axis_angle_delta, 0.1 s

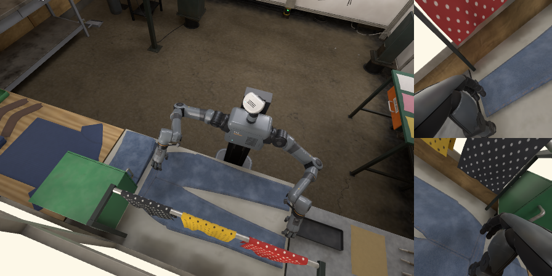R 469 -468 1049, -1 0 -100, 99 -16 -1, 65, tips 17 5 124, 27 87 125, 6 86 125, -16 86 121. L 578 383 947, -2 -1 -100, -100 0 2, 58, tips 17 -11 124, 27 -86 125, 6 -87 125, -16 -87 121. Base. Camera 918 -88 2290, -50 -12 -86, -30 95 5

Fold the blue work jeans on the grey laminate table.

right position: 3.1 0.0 -3.5; rotation: -0.05 -0.27 -0.96 2.6; gripper: 3.9; thumb: 0.1 2.3 -0.2; index: -0.1 -1.4 -0.1; middle: 0.0 -0.7 -0.1; ring: 0.0 0.0 0.0
left position: 2.3 0.0 -1.3; rotation: -0.03 -0.99 0.12 0.3; gripper: 6.2; thumb: -0.1 0.4 0.0; index: 0.0 -0.1 0.0; middle: 0.0 0.1 0.0; ring: 0.0 0.0 0.0
base: 0.0 0.0 0.0
